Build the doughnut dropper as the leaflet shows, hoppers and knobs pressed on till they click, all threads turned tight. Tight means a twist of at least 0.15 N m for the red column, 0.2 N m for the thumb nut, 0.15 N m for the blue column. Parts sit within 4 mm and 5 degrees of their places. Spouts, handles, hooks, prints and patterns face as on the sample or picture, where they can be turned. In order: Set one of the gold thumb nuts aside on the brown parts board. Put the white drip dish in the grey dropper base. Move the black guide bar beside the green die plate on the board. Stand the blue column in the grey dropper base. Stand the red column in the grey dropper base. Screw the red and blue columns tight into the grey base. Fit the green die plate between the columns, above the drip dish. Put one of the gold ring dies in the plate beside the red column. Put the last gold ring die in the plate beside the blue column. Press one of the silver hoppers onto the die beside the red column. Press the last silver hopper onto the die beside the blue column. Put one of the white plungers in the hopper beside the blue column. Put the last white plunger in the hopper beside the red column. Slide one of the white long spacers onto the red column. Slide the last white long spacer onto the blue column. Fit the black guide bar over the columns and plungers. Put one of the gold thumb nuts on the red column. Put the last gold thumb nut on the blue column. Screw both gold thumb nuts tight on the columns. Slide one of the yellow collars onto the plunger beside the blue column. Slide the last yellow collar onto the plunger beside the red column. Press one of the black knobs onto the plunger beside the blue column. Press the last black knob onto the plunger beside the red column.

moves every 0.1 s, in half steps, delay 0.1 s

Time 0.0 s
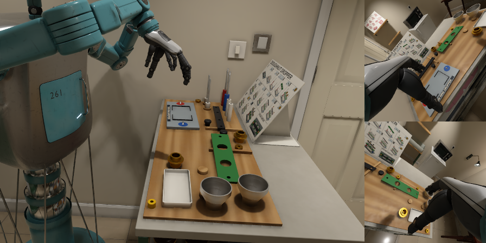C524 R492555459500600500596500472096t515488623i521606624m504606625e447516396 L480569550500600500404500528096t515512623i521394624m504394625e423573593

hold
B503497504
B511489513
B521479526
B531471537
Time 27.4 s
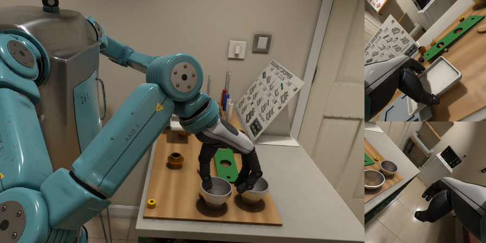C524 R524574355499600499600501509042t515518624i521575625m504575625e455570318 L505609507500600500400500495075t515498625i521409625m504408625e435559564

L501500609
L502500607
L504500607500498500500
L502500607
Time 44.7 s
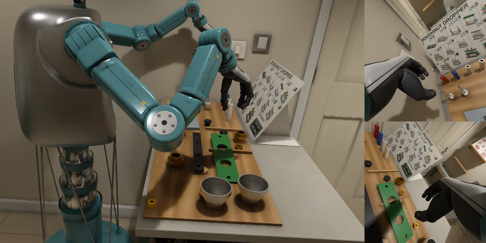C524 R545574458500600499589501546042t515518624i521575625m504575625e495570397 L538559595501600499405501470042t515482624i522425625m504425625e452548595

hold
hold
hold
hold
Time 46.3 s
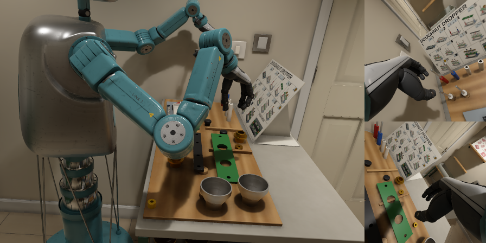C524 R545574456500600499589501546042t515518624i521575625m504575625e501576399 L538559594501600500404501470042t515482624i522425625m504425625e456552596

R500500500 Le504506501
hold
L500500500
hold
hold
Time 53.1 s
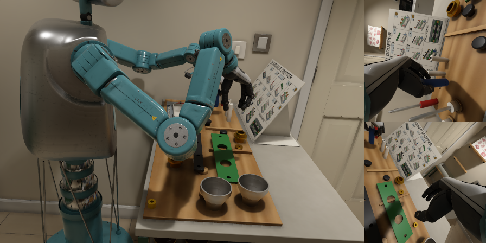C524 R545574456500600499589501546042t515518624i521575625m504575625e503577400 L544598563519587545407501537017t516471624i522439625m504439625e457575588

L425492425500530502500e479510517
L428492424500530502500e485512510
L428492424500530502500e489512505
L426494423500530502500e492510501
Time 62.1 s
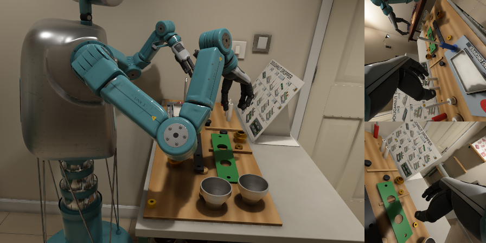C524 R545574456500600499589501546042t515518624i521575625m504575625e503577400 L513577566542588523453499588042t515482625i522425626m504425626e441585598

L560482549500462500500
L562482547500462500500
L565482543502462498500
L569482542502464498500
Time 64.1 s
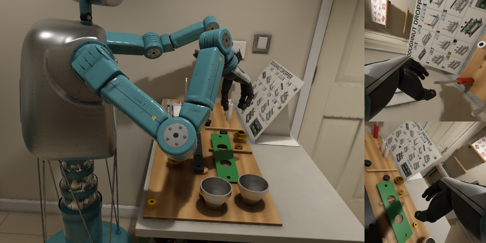C524 R545574456500600499589501546042t515518624i521575625m504575625e503577400 L561571598506587549401500513042t515482625i522425626m504425626e468553578

L500510500
L500524500498502500500
L500546500
L500564500
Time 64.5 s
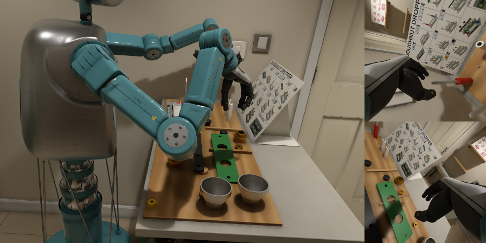C524 R545574456500600499589501546042t515518624i521575625m504575625e503577400 L561575598507588548401500514042t515482625i522425626m504425626e468555579

L500574500
L500578500
L500582498
L500580498
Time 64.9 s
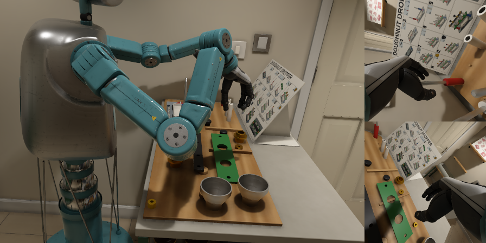C524 R545574456500600499589501546042t515518624i521575625m504575625e503577400 L561591598507588548401500514042t515482625i522425626m504425626e466564579

L500576500
L500570500
L500552500
L500532500
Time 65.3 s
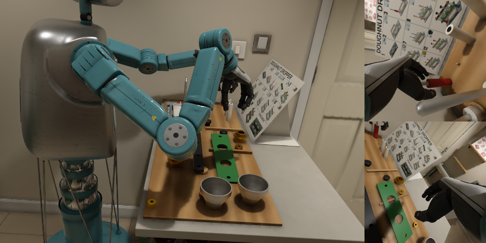C524 R545574456500600499589501546042t515518624i521575625m504575625e503577400 L561608598507588548401500514042t515482625i522425626m504425626e464572578

L500514500
hold
L500500498
hold
hold
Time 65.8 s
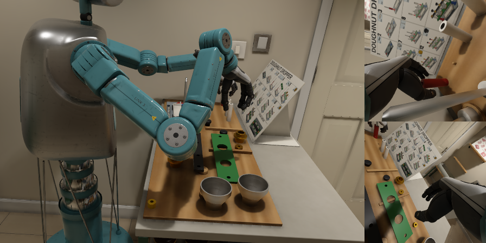C524 R545574456500600499589501546042t515518624i521575625m504575625e503577400 L561609598507588548401500514042t515482625i522425626m504425626e463573577

hold
Le499494506
Le498484518
Le497478524
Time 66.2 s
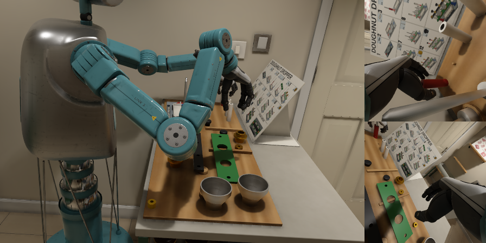C524 R545574456500600499589501546042t515518624i521575625m504575625e502577400 L562609598507588548401500514042t515482625i522425626m504425626e463571579

Le499474524
Le499472522
Le499470520
Le500470516
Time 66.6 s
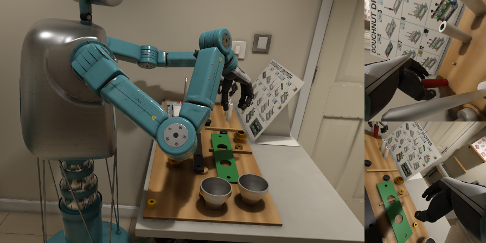C524 R545574456500600499589501546042t515518624i521575625m504575625e502577400 L561609598507587548401500514042t515482625i522425626m504425626e463567583

Le502468514
Le502466512
Le503466508
Le503466505
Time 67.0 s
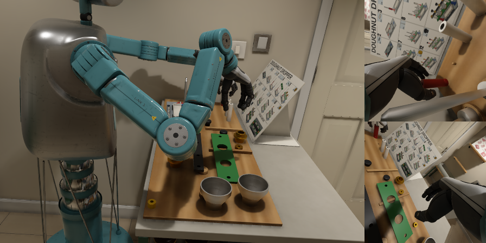C524 R545574456500600499589501546042t515518624i521575625m504575625e502577400 L561609598507588548401500514042t515482625i522425626m504425626e463559586

Le504466503
Le506466501
Le506466497
Le507468493
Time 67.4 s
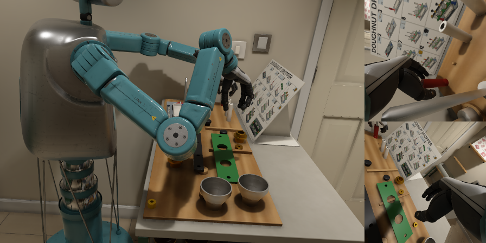C524 R545574456500600499589501546042t515518624i521575625m504575625e502577400 L561610598507588548401500514042t515482625i522425626m504425626e464551586

Le507468491
Le508470489
Le508470487
Le510472483
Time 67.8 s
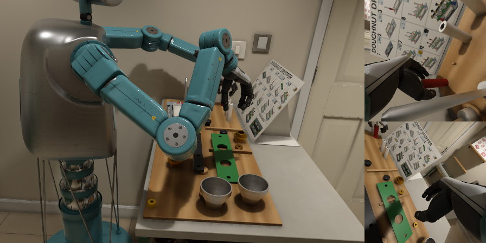C524 R545574456500600499589501546042t515518624i521575625m504575625e502577400 L561609598507588548401500514042t515482625i522425626m504425626e466545584

Le509474481
Le509476481
hold
hold
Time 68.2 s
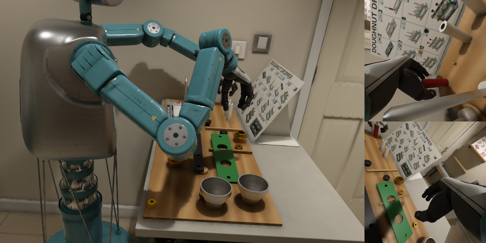C524 R545574456500600499589501546042t515518624i521575625m504575625e503577400 L561609598507588548401500514042t515482625i522425626m504425626e467540580

hold
Lt500499500i500503500m500502500
Lt500495500i500506500m500506500
Li500506500
Lt500495500i500507500m500506500
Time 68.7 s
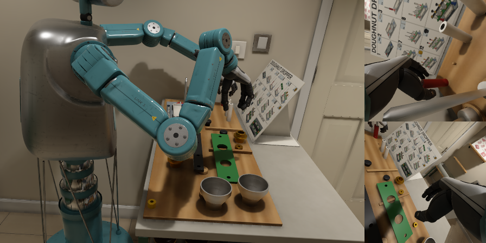C524 R545574456500600499589501546042t515518624i521575625m504575625e503577400 L561609598507588548401500514039t515481625i522427626m504427626e467540580

Lt500495500i500507500m500506500
Lt500495500i500507500m500506500
Lt500495500i500507500m500506500
Lt500495500i500507500m500506500
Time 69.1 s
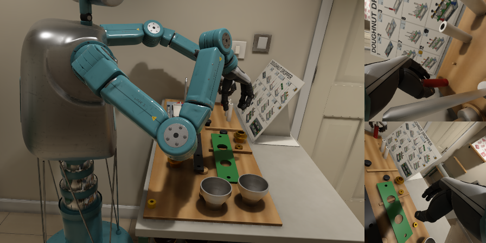C524 R545574456500600499589501546042t515518624i521575625m504575625e503577400 L561609598507588548401500514025t515475625i522435626m504434626e467540581

Lt500498500i500502500m500506500
Lt500497499i499504499m500502499
Lt501486496i499510496m500504497
Lt502476492i499515494m500506496
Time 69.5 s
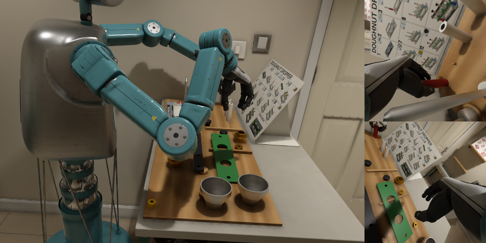C524 R545574456500600499589501546042t515518624i521575625m504575625e503577400 L561609598507588548401500514020t515474625i521439626m504439626e467540580

Lt503472490i499518493m500508496
L500490500
L500476500m500509497
L500450502i498518493e490482517
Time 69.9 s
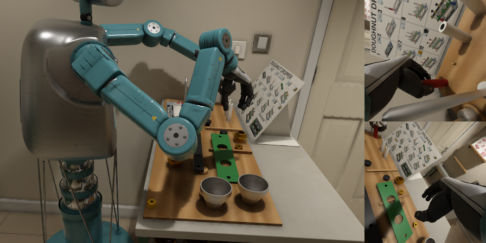C524 R545574456500600499589501546042t515518624i521575625m504575625e503577400 L561609598507588548401500514017t515471624i522440626m504439625e467540581

L500424500t502474491e484480526
L498406500e484474526
L496402499e483466520
L490400499e484454514
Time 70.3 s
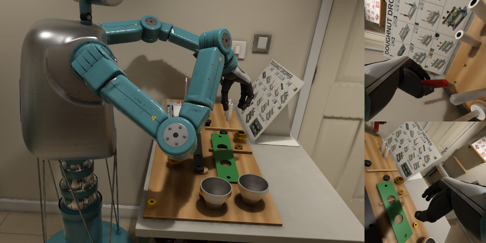C524 R545574456500600499589501546042t515518624i521575625m504575625e502577400 L561595598507588548401500514017t515471624i520440626m503439626e464535585

L478402495e478442515
L459410490500496500500
L439424486500492500500
L420444483500488500500
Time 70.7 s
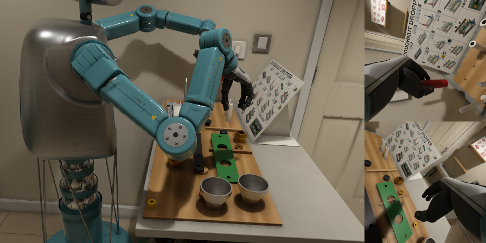C524 R545574456500600499589501546042t515518624i521575625m504575625e502577400 L555572597506588548401500512017t515471624i520440626m503439626e456520591

L406464479500484502500e435438534
L396484476500482502500e435446530
L394500476500482502500e438458528
L394516477498482502500e444472527
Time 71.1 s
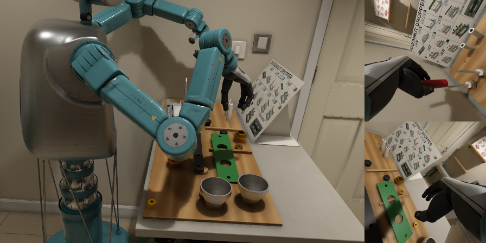C524 R545574456500600499589501546042t515518624i521575625m504575625e502577400 L537565593502587549400500503017t515471624i520440626m503439626e445510597

L398530478498482502500e454484524
L412542480500484502500
L429552484500486502500e485518524
L447560487e497532524
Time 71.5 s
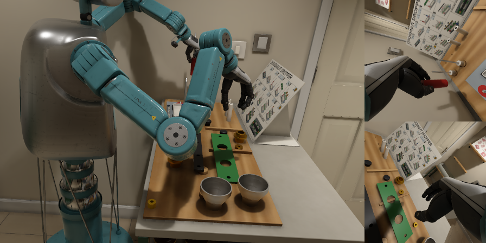C524 R545574456500600499589501546042t515518624i521575625m504575625e502577400 L516570588496588548400501491017t515471624i520440626m503439626e435506602

L463562491
L500500502500500500500
hold
L500500502
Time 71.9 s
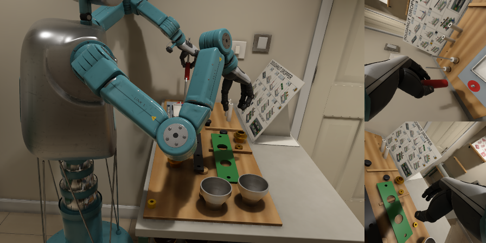C524 R545574456500600499589501546042t515518624i521575625m504575625e502577400 L511575586495588548401501488017t515471624i520440626m503439626e434509604

hold
hold
Lt501474491m501509496 B499499502
B495490512
B489476527
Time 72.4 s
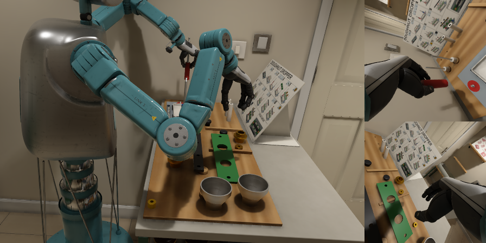C524 R545574456500600499589501546042t515518624i521575625m504575625e503577399 L511575587494588548401500487017t514471624i520440626m503439626e433509603

B484464540
B482461544
B484466539
B490478525
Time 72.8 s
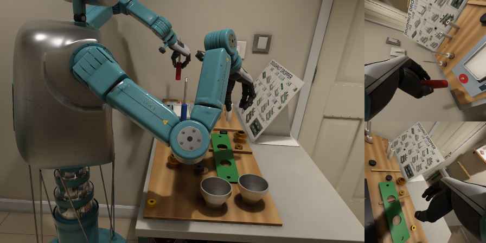C524 R547574456500600499583501556042t515518624i521575625m504575625e513577395 L497574581489588547403501476017t514472624i520440626m503439626e418509588

hold
hold
hold
hold
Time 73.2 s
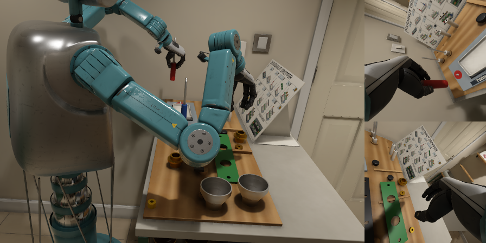C524 R548574456500600499581501559042t515518624i521575625m504575625e515577394 L495575580487588546404500473017t514472624i520440626m503439626e416509586

hold
hold
hold
hold
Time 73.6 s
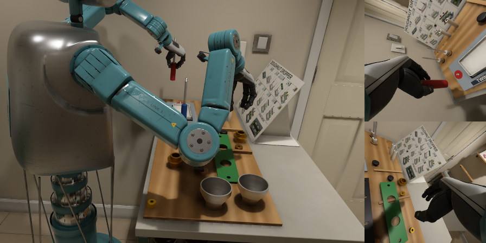C524 R548574457500600499581501559042t515518624i521575625m504575625e514577395 L495575581487588546404500473017t514472624i520440626m503439626e416509586

hold
Le499510506
Le499536520
L500500500e500558530
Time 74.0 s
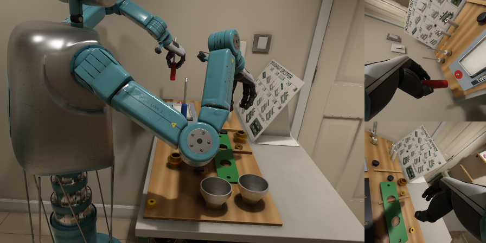C524 R548574457500600499581501559042t515518624i521575625m504575625e515577395 L495575581487588547404500473017t514472624i520440626m503439626e416512588

Le502568531
Le507568523
Le505568521
Le506568515
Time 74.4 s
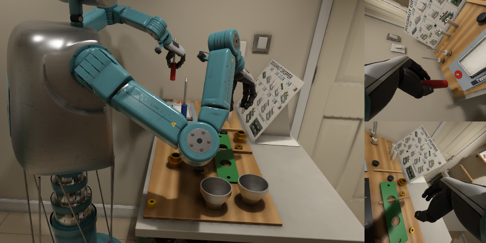C524 R548574457500600499581501559042t515518624i521575625m504575625e514577394 L495575581487588546404500473017t513472624i520440626m503439626e417527593

Le509570511
Le509568507
Le512566502
Le512564498
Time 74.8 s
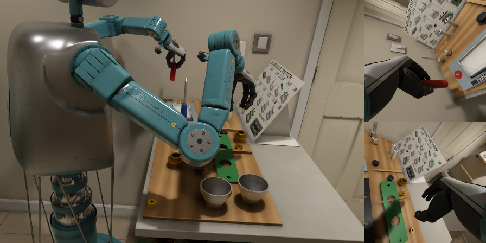C524 R548574457500600499581501559042t515518624i521575625m504575625e515577395 L495575581487588546404500473017t513472624i520440626m503439626e418538595

Le515566494
Le515566490
Le518566484
Lt504474491e519566480
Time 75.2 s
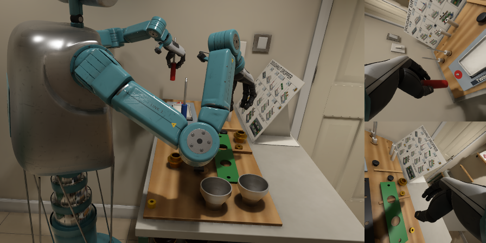C524 R548574457500600499581501559042t515518624i521575625m504575625e515577395 L495575581487588546404500473017t513472624i520440626m503439626e421552594

Le515550482
hold
L500498500
hold
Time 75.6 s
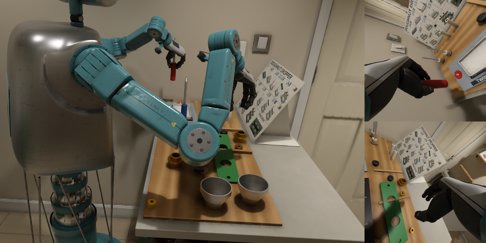C524 R548574457500600499581501559042t515518624i521575625m504575625e514577394 L495575581487588546404500473017t514472624i520440626m503439626e424562591

hold
L500486500e501486504
L502476500e503468506
L511482506500508500500
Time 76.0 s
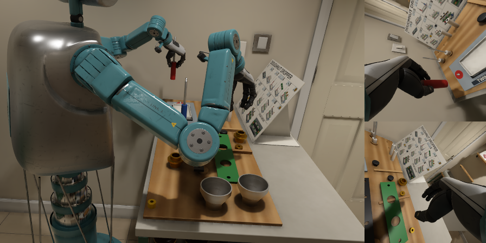C524 R548574457500600499581501559042t515518624i521575625m504575625e515577395 L495572581487588547404500473017t514472624i520440626m503439626e424559591

L521500511500516500500
L532540514500526500500
L538574517500530500500
L532584516500526500500
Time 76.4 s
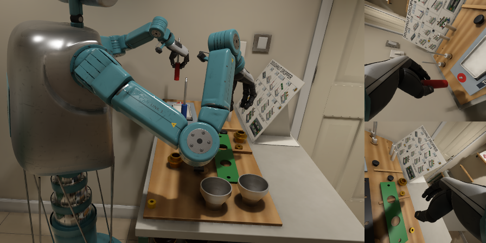C524 R548574457500600499581501559042t515518624i521575625m504575625e515577395 L501580584495588548401500489017t514472624i520440626m503439626e421562592

L523578511500520500500
L513572506
L508566503
L504552501
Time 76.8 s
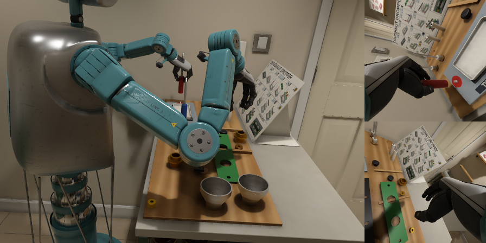C524 R548574457500600499581501559042t515518624i521575625m504575625e515577395 L505594585499588548400500498017t514472624i520440626m503439626e418568592

L500536500
L500518500
hold
hold
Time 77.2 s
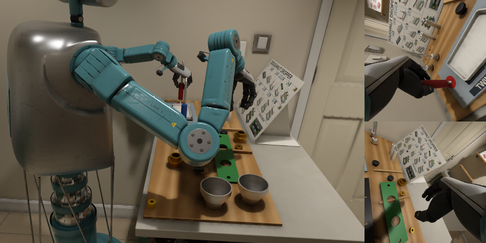C524 R548574457500600499581501559042t515518624i521575625m504575625e515577395 L505601586499588548400500498017t514472624i520440626m503439626e416572591

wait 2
L500500498498500500500
L500504498494500499500
L500508498494500499500
L500508498
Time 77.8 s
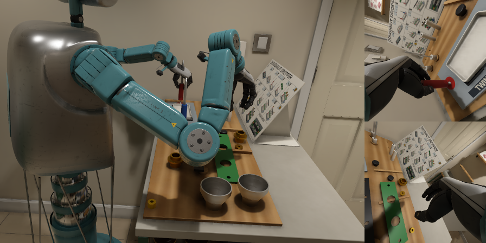C524 R548574457500600499581501559042t515518624i521575625m504575625e515577395 L505601585499589546400500498017t514472624i520440626m503439626e416572591

L500508498
L500508498
L500508500
L500508500
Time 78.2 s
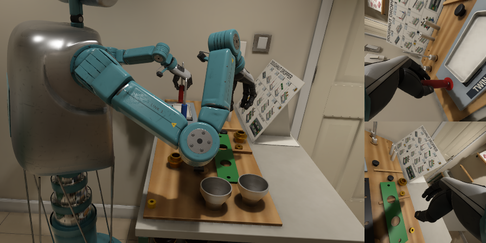C524 R548574457500600499581501559042t515518624i521575625m504575625e515577395 L505603585500589545400500498017t514472624i520440626m503439626e416573591

L500508500
L500506500
L500504500
hold
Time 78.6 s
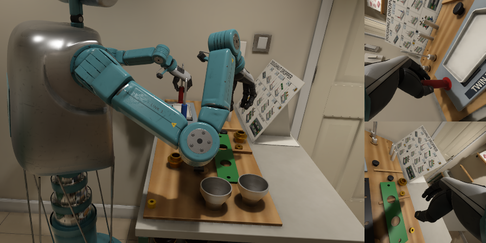C524 R548574457500600499581501559042t515518624i521575625m504575625e515577395 L505605585500589545400500498017t514472624i520440626m503439626e416574591

hold
R497498506500496498500
R490496515499492496500e503490496
R482494528499484494500e507480493
R476492539499476492500e509476495
